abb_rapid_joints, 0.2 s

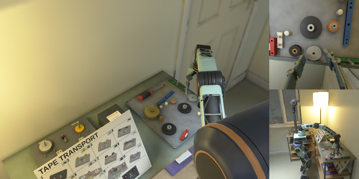R joints 44 71 -11 42 11 68 18, 495 -510 56, 0 -1 -100, 93 36 0, 60. Torso joints 374. Base. Camera -60 388 1056, 55 -46 -70, -65 -76 0
MoveAbsJ [43.8,70.8,-10.6,41.7,10.6,67.8,17.7], vmax, fine, tool0;
g_MoveTo 60.5;
Set_torso [374.0];
Set_base [0.0,0.0,0.0];

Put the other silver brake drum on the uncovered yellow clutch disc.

MoveAbsJ [43.9,71.5,-10.6,41.2,10.6,67.6,17.7], vmax, fine, tool0;
Set_base [0.0,0.7,0.0];
